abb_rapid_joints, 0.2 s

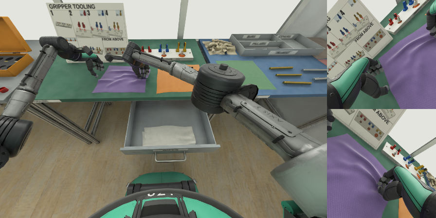R joints 86 -11 -85 39 42 -64 62, 670 104 834, 2 -1 -100, 100 -5 2, 0, tips 15 43 122, 21 55 124, 5 55 124, -13 53 121, -28 55 109. L joints 61 37 -30 66 50 -67 -4, 687 331 860, 0 0 -100, -98 19 0, 44, tips 15 -17 124, 21 -76 125, 4 -76 125, -12 -77 122, -28 -79 110. Torso joints 211. Base. Head -3 46. Camera 149 -4 1248, 57 -3 -82, -5 -100 1
T_ROB_R: MoveAbsJ [86.2,-11.3,-84.6,38.7,42.2,-64.2,62.2], vmax, fine, tool0;
T_ROB_R: g_MoveTo 0.0;
T_ROB_R: Set_thumb [15.1,43.4,121.5];
T_ROB_R: Set_index [21.3,55.1,124.2];
T_ROB_R: Set_middle [4.6,54.5,123.5];
T_ROB_R: Set_ring [-12.8,53.5,121.5];
T_ROB_R: Set_little [-28.0,55.4,109.0];
T_ROB_L: MoveAbsJ [61.0,36.8,-30.1,65.5,50.0,-66.7,-4.0], vmax, fine, tool0;
T_ROB_L: g_MoveTo 44.1;
T_ROB_L: Set_thumb [14.8,-17.2,124.0];
T_ROB_L: Set_index [21.5,-76.3,125.1];
T_ROB_L: Set_middle [3.7,-76.3,125.3];
T_ROB_L: Set_ring [-12.3,-76.9,121.8];
T_ROB_L: Set_little [-27.6,-78.5,109.6];
Set_torso [210.7];
Set_base [0.0,0.0,0.0];
Set_head [-2.9,45.8];

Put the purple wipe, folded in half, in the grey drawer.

T_ROB_R: MoveAbsJ [86.1,-11.5,-84.5,38.1,42.4,-64.1,61.9], vmax, fine, tool0;
T_ROB_R: Set_thumb [18.0,62.5,112.3];
T_ROB_R: Set_index [20.3,41.1,119.2];
T_ROB_R: Set_middle [4.5,50.6,121.4];
T_ROB_R: Set_ring [-12.8,51.8,121.5];
T_ROB_R: Set_little [-28.0,53.7,109.0];
T_ROB_L: MoveAbsJ [61.1,36.7,-30.1,65.3,50.0,-66.7,-4.1], vmax, fine, tool0;
T_ROB_L: g_MoveTo 44.2;
T_ROB_L: Set_thumb [14.4,-16.8,123.9];
T_ROB_L: Set_index [21.6,-76.4,125.1];
T_ROB_L: Set_middle [3.7,-76.4,125.3];
T_ROB_L: Set_ring [-12.2,-76.5,121.7];
T_ROB_L: Set_little [-27.5,-78.7,109.6];
Set_base [0.0,-0.1,0.0];
